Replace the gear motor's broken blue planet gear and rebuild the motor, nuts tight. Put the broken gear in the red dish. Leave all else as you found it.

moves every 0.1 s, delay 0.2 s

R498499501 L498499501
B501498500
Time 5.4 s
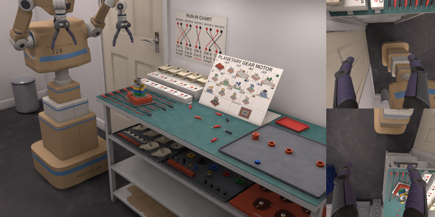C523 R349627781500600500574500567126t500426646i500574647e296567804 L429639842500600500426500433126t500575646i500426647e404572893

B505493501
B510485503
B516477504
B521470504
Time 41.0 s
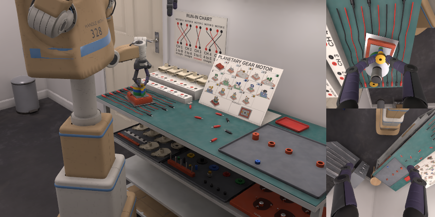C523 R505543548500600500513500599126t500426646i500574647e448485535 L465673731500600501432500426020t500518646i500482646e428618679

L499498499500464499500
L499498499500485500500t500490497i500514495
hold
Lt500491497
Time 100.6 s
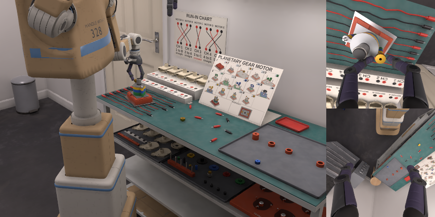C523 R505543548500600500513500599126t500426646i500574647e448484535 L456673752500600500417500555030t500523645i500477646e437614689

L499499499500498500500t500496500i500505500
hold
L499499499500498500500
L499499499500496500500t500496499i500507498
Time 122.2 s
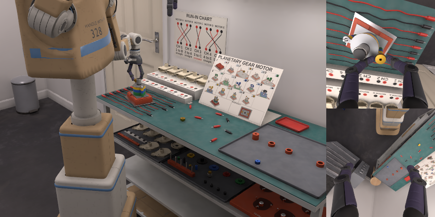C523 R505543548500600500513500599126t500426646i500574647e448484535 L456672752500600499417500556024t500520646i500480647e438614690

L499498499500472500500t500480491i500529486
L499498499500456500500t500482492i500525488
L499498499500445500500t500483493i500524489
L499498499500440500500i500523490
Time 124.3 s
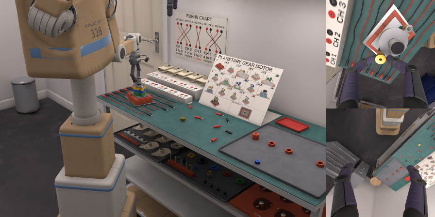C523 R505543548500600500513500599126t500426646i500574647e448485535 L456672751500600499459499409026t500522646i500479646e435615687

L499498499500562500500
L499498500500561500500
L499498500500561500500
L499499499500562500500
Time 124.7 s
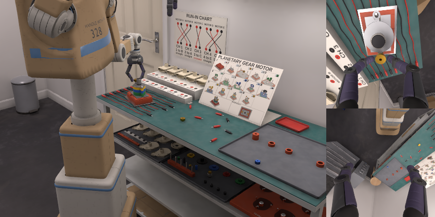C523 R505543548500600500513500599126t500426646i500574647e448484535 L456672751500600500404500473030t500524646i500477646e436615687

L499498499500557500500
L499498499500536500500
hold
L499498499499502499500
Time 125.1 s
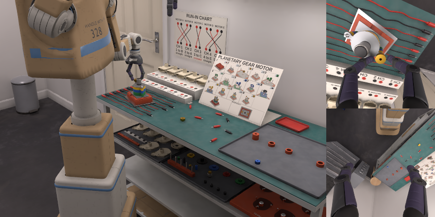C523 R505543548500600500513500599126t500426646i500574647e448485535 L456672752500600500415500553031t500524646i500477646e437614689

hold
hold
L499499500501499501500t500495500i500505500
L499499500502498501500
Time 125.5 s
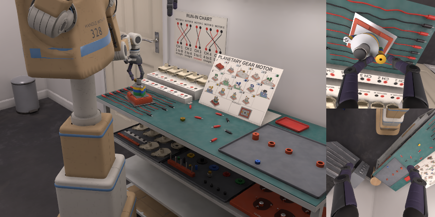C523 R505543548500600500513500599126t500426646i500574647e448485535 L456672751501600499418501558031t500524646i500477646e438614690

Lt500498500i500502500
L499498499500496500500t500493498i500510497
L499498499500485500500t500485494i500522491
L499498499500471500500t500479491i500530486
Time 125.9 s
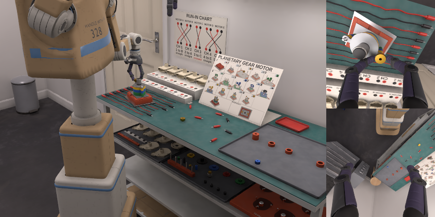C523 R505543548500600500513500599126t500426646i500574647e448484535 L456672752500600501417499556024t500520646i500480647e437614689

L498498499500456499500t500482492i500526488
L498498499501445499500t500483493i500524489
L498497499501440500500t500485494i500521491
L499497499500439500500t500486495i500520492
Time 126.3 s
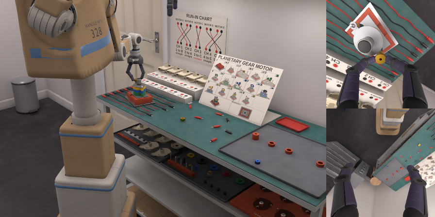C523 R505543548500600500513500599126t500426646i500574647e448485535 L456673752500600500400500510019t500518645i500482646e437615688

L499498499500438499500t500487495i500519492
L499498499501439499500i500518493
L499498499501438500500t500488496i500517494
L499498499501442500500
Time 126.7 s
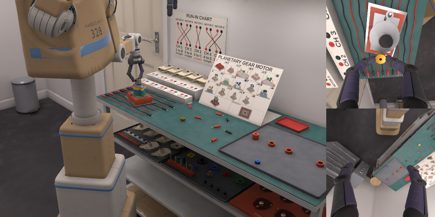C523 R505543548500600500513500599126t500426646i500574647e448484535 L455673752500600500429500429020t500519646i500482646e435615687

L499498499500463499500i500516494
L499498499500486499500t500489496i500515494
Lt500490497i500514495
Lt500491497i500513496
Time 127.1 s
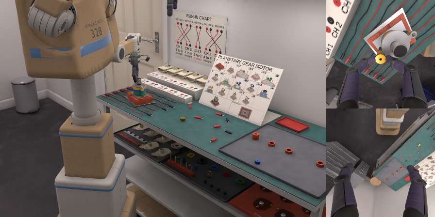C523 R505543548500600500513500599126t500426646i500574647e448485535 L455672752500600500488500401020t500519646i500482646e434615687

Lt500493498i500510497
Lt500498499i500503499
L499499500500502500500t500501500i500499500
L499499500500515500500t500503500i500497500
L499498499500531500500t500503500i500497500
L499498499500546500500
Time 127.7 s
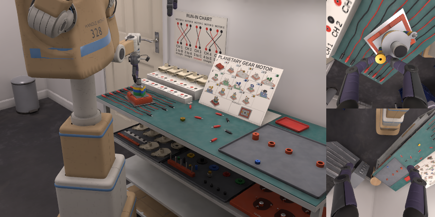C523 R505543548500600500513500599126t500426646i500574647e448485535 L455672752500600500487500401023t500520646i500481647e435615687

L499498499500555501500i500498500
L499499499500560501500t500501500
L499499499500561500500
L499498499500562500500i500499500
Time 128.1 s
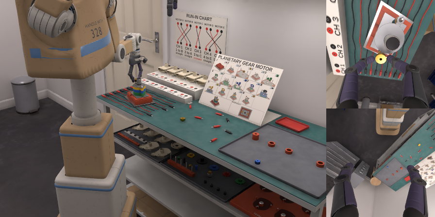C523 R505543548500600500513500599126t500426646i500574647e448485535 L456672752499600500433500426029t500523646i500478647e435615687

L499498499500562500500
L499498500499560500500
L499498500499557500500
L499498499500538500500
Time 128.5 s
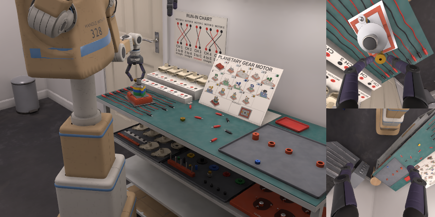C523 R505543548500600500513500599126t500426646i500574647e448484535 L456672752500600501400500506030t500524646i500477647e436615688

hold
hold
hold
Lt500497499i500504499
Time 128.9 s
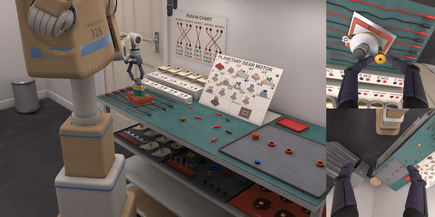C523 R505543548500600500513500599126t500426646i500574647e448485535 L456672752500600501418500557031t500524646i500477647e437614689

L499498499499499500500t500489497i500516495
L499498499499498500500t500497499i500504499
L499498499500496500500t500490496i500516494
L499498499501485500500t500480492i500528487
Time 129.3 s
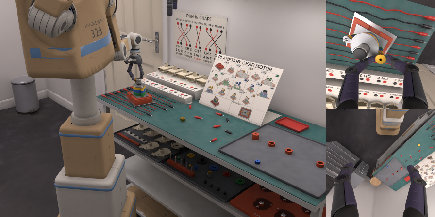C523 R505543548500600500513500599126t500426646i500574647e448485535 L456672751500600500417500556022t500520645i500481645e437614689

L498498499500472500500t500476489i500534482
L498498499500456500500
L499498499500445500500t500476489i500534482
L499498499501439500500t500477490i500533483
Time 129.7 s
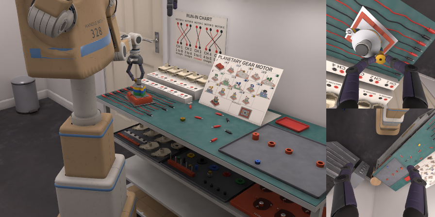C523 R505543548500600500513500599126t500426646i500574647e448484535 L456672752500600499405500530019t500518645i500482645e437615689

L499498499501438500500t500478490i500532484
L499498499501439500500i500531484
L499498499500438499500t500479491i500530485
L498498499500438499500t500480491
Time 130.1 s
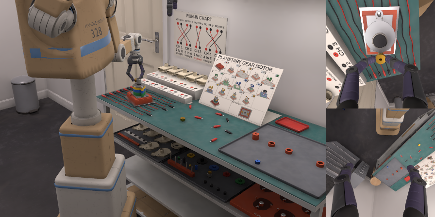C523 R505543548500600500513500599126t500426646i500574647e448484535 L456672752500600500415499447019t500518645i500482645e436615687

L498498499500443500500i500529486
L499497499500463500500
L499495499
L499494499501498500500
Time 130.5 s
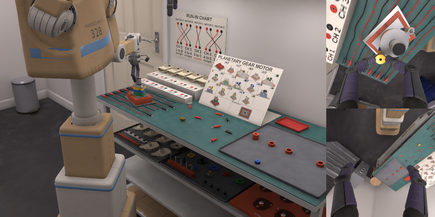C523 R505543548500600500513500599126t500426646i500574647e448485535 L455672751500600499483499401019t500518645i500482645e435615687

L499494499
hold
L499497499
hold
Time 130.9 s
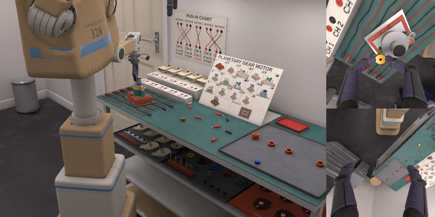C523 R505543548500600500513500599126t500426646i500574647e448484535 L456671751500600500488500401019t500518645i500482645e434615687

Lt500481492
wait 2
L499491499i500528487
L499483499
L499477499
L499476498
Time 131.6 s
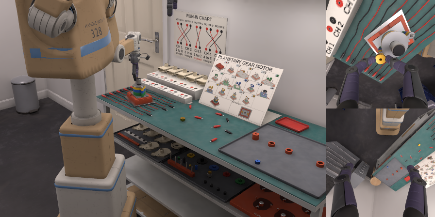C523 R505543548500600500513500599126t500426646i500574647e448485535 L456670751500600500488500401019t500518645i500482645e434615687

L502481494
L506488488499501500500
L512494478499504500500
L518499468500508500500
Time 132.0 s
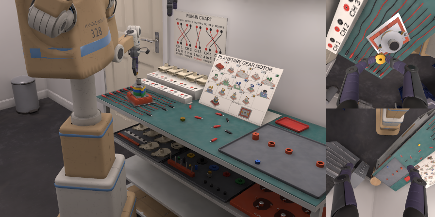C523 R505543548500600500513500599126t500426646i500574647e448484535 L456661751500600501488501401019t500518645i500482645e433615688

L524502457500512500500
L529505449500516500500
L531508446499519500500
L531511447499521500500
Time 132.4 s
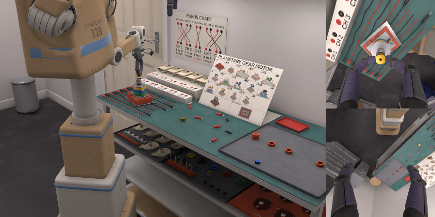C523 R505543548500600500513500599126t500426646i500574647e448485535 L463661738500600500478500403019t500518645i500482645e431617681

L530513447499523499500
L530514447499524499500
L531515447499525499500
L531516447499526499500
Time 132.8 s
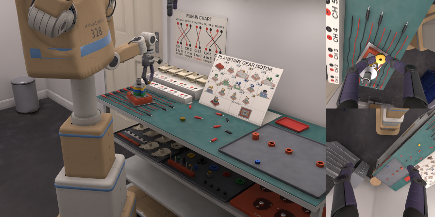C523 R505543548500600500513500599126t500426646i500574647e448485535 L477665716499600500450500414019t500518645i500482645e429619670

L531516446499527499500
L531515447499527499500
L531515447499527500500
L531516447499526499500
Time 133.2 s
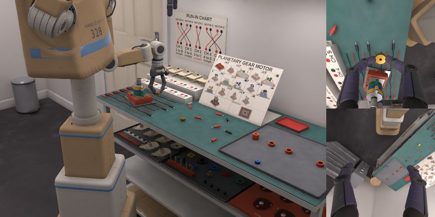C523 R505543548500600500513500599126t500426646i500574647e448485535 L490672694499600500422500438019t500518645i500482645e428619666

L531516447499524499500
L531515447499523499500
L532515447499521499500
L530516450499519499500
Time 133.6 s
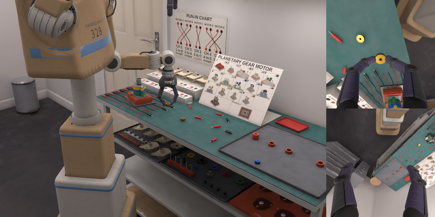C523 R505543548500600500513500599126t500426646i500574647e448484535 L503679671499600500405499470019t500518645i500482645e435619665

L524519459499515499500
L518522469499512499500
L509521484500508499500
L502517495500505499500
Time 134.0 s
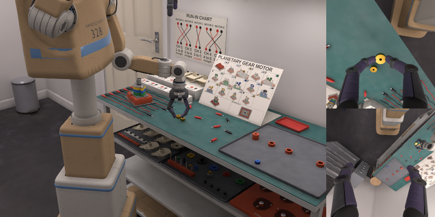C523 R505543548500600500513500599126t500426646i500574647e448484535 L515687651499600500400499497019t500518645i500482645e449616662

L499509501
L499502501
hold
L499499500
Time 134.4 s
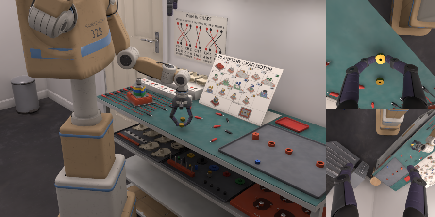C523 R505543548500600500513500599126t500426646i500574647e448484535 L518694646500600500400500505019t500518645i500482645e454614661

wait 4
L499498500
hold
hold
L498503500
L498507500
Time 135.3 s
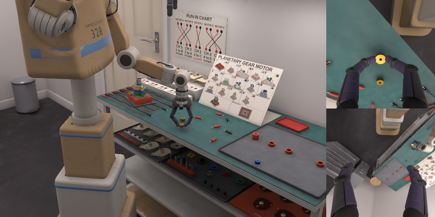C523 R505543548500600500513500599126t500426646i500574647e448484535 L518695647500600500400500505019t500518645i500482645e454614661

L499507500
L499505500
hold
L498500499
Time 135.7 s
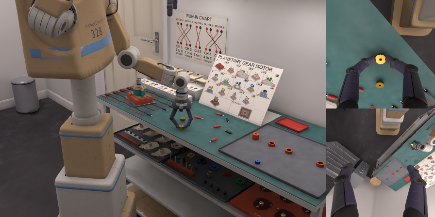C523 R505543548500600500513500599126t500426646i500574647e448484535 L518697647500600500400500505019t500518645i500482645e455614661

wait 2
L499499500t500490497i500515495
L499498501t500499500i500501500
Lt500502500i500498500
L498498500t500504500i500496500
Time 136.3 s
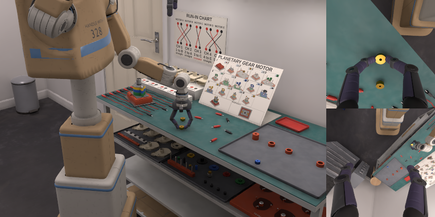C523 R505543548500600500513500599126t500426646i500574647e448484535 L518698647500600500400500505019t500518645i500482645e456614661

L498494500t500510500i500489500
L498489500t500523500i500476500
L499484500t500526500i500473500
L499480499t500518500i500481500
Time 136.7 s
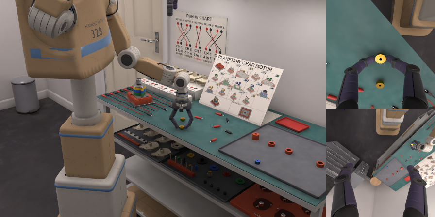C523 R505543548500600500513500599126t500426646i500574647e448484535 L518697647500600500400500505027t500522645i500479646e455614661

L499479499
L498480500
L497483504500499501500
L494486509500498501500
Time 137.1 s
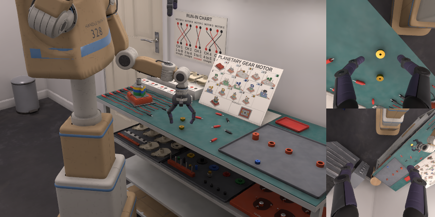C523 R505543548500600500513500599126t500426646i500574647e448484535 L518691647500600500400500505079t500549646i500453646e452615661

L488487518500496500500
L482487527500492500500
L476486538500487500500
L473485545500483500500
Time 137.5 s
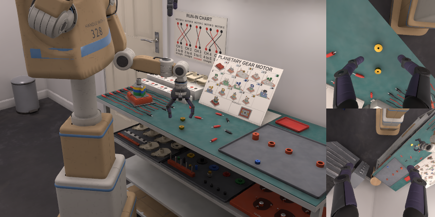C523 R505543548500600500513500599126t500426646i500574647e448484535 L516684651500600500400500502082t500550646i500451646e449616662

L470484549501479500500
L469483551501476501500
L469483552501474501500
L470484550501473500500
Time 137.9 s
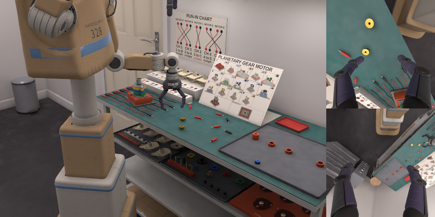C523 R505543548500600500513500599126t500426646i500574647e448484535 L505678669501600499402500479082t500550646i500451646e437619664

L470483550501472500500e492500501
L469482551501472501500
L470483550501472501500
L470484551501472501500
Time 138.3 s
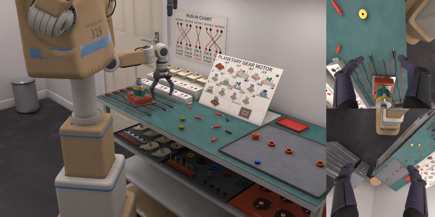C523 R505543548500600500513500599126t500426646i500574647e448484535 L493672691501600499417500444082t500550646i500451646e430619664

L470483551501473501500
L470483551501474500500
L470487550501477500500
L470490550501479501500
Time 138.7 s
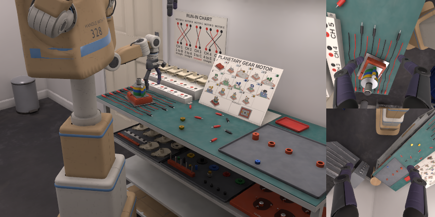C523 R505543548500600500513500599126t500426646i500574647e448484535 L480665712500600499446499416082t500550646i500451646e431619668

L473494545501483501500
L478497537501488500500
L484499526501492500500
L490500516501495501500
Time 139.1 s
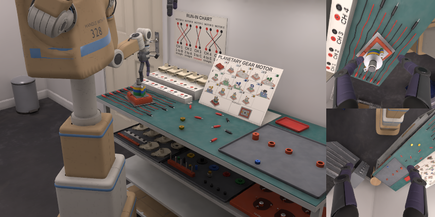C523 R505543548500600500513500599126t500426646i500574647e448484535 L469662733500600499473499404082t500550646i500451646e433618677

L495500507
L497500502
hold
hold
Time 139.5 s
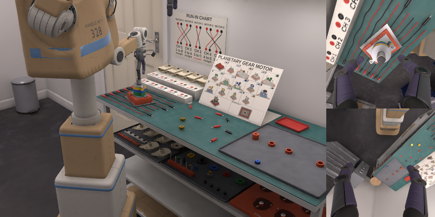C523 R505543548500600500513500599126t500426646i500574647e448484535 L464662741500600500481499402082t500550646i500451646e434617682

hold
hold
hold
L499499498
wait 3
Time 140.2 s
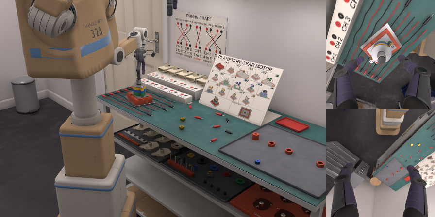C523 R505543548500600500513500599126t500426646i500574647e448484535 L464663741499600500481500402082t500550646i500451646e433617682

L496503499500500499500
L492508499
L490510499500499499500
L490510499
L494511499
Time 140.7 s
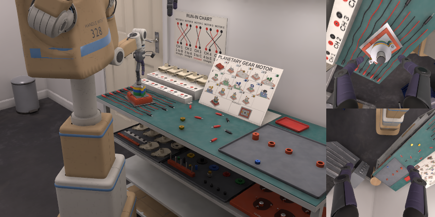C523 R505543548500600500513500599126t500426646i500574647e448484535 L464664741500600500480500402082t500550646i500451646e433617681

L497513499
L499514499
L499515500
L499518500
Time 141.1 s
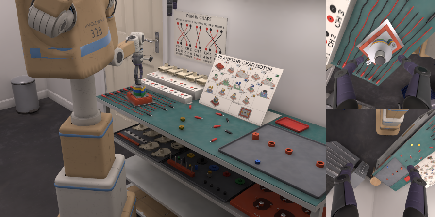C523 R505543548500600500513500599126t500426646i500574647e448484535 L461670741501600500481500402082t500550646i500451646e433617679

L499521499
L499518499
L499513499
L499506499
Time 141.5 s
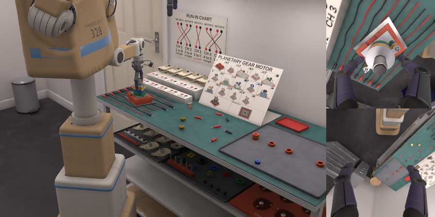C523 R505543548500600500513500599126t500426646i500574647e448484535 L461678741500600500481500402082t500550646i500451646e434618679

L499502499
hold
hold
hold
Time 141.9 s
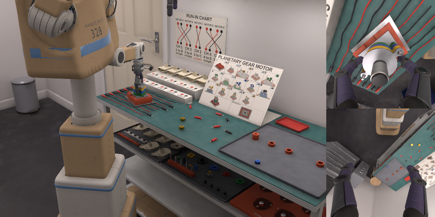C523 R505543548500600500513500599126t500426646i500574647e448484535 L461683741500600500481500402082t500550646i500451646e435618678

Lt500487500i500513500
L499498500500500501500
L498498501t500494500i500506500
Lt500494500i500514499
Lt500478496i500536492
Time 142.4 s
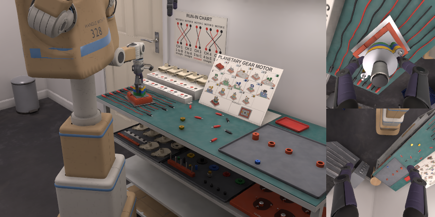C523 R505543548500600500513500599126t500426646i500574647e448484535 L461683741500600500481500402068t500542646i500457646e435617679

Lt500463489i500553479
Lt500462488i500552478
Lt500459486i500555475
L499493499
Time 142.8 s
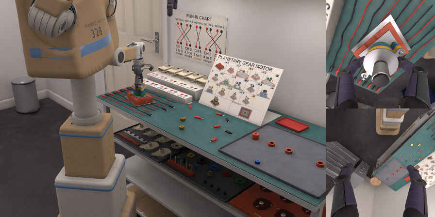C523 R505543548500600500513500599126t500426646i500574647e448484535 L461683741500600500481500402064t500541646i500460646e434617679

L499487499
L499483499
L499483499
L499482499
L499482500
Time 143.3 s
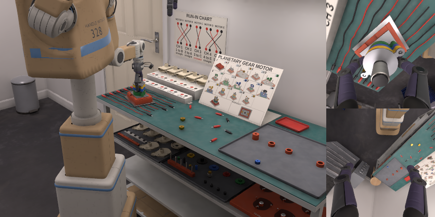C523 R505543548500600500513500599126t500426646i500574647e448484535 L461679741500600500481500402064t500540646i500460646e434618679

L499483499
L499484499
L499485499
L499486500
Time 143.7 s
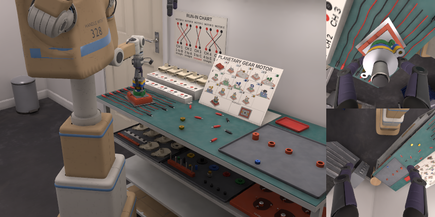C523 R505543548500600500513500599126t500426646i500574647e448484535 L461673741500600500481500402064t500540646i500460646e433617679

L499491499
hold
hold
L504498493500502499500
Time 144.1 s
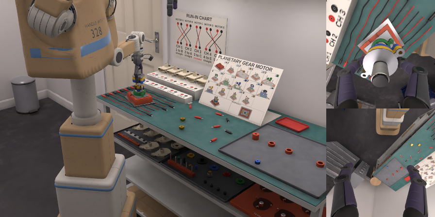C523 R505543548500600500513500599126t500426646i500574647e448484535 L461668741500600500481500402064t500540646i500460646e432617680

L510498487500505499500
L517498478500510500500
L524498471500516500500
L532500461500524500500
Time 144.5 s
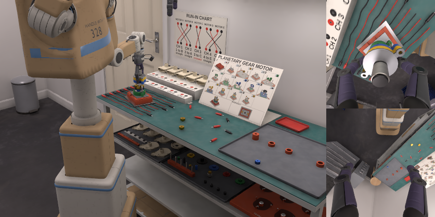C523 R505543548500600500513500599126t500426646i500574647e448484535 L463668739500600500478500402064t500540646i500460646e433618678

L538502455500531500500
L541507452500536499500
L540513453499539499500
L540519454499541499500
